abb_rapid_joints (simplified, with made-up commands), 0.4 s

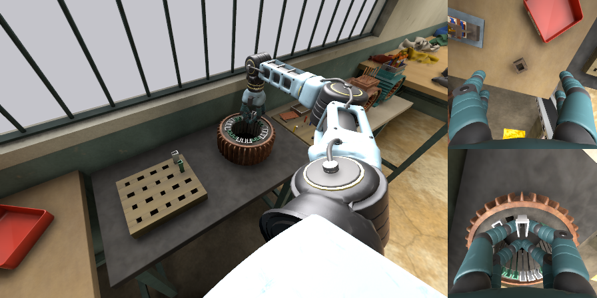R joints 60 78 -60 64 -96 89 -30, 431 -609 119, -1 0 -100, -97 -25 1, 7, tips 18 -11 129, 19 12 129, -19 5 131, -19 -7 130. L joints 119 52 -108 86 -73 97 -57, 510 295 287, 0 0 -100, 0 -100 0, 112, tips 19 66 131, 19 -66 131, -19 -66 131, -19 66 131. Torso joints 651. Base. Head -49 46. Camera 105 -60 592, 45 -52 -72, -75 -66 0
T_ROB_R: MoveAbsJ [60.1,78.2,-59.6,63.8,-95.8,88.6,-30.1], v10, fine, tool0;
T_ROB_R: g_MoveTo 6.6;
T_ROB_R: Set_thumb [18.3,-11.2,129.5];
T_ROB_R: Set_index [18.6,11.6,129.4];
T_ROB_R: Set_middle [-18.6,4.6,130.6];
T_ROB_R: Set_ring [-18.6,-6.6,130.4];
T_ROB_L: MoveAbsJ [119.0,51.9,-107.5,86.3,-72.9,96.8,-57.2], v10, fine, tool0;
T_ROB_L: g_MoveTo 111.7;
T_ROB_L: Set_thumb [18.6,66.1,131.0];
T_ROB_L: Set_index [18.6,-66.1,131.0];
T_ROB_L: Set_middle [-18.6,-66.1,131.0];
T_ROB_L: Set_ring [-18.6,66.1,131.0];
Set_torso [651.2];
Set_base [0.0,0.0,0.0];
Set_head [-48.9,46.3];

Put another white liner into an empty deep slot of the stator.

T_ROB_R: MoveAbsJ [59.9,78.2,-59.7,63.6,-95.7,88.4,-30.3], v10, fine, tool0;
T_ROB_R: g_MoveTo 14.1;
T_ROB_R: Set_thumb [18.3,-15.5,129.6];
T_ROB_R: Set_index [18.6,16.6,129.5];
T_ROB_R: Set_middle [-18.6,9.1,130.9];
T_ROB_R: Set_ring [-18.6,-11.4,130.7];
T_ROB_L: MoveAbsJ [119.0,51.9,-107.5,86.4,-72.9,96.8,-57.2], v10, fine, tool0;
Set_head [-48.7,46.3];
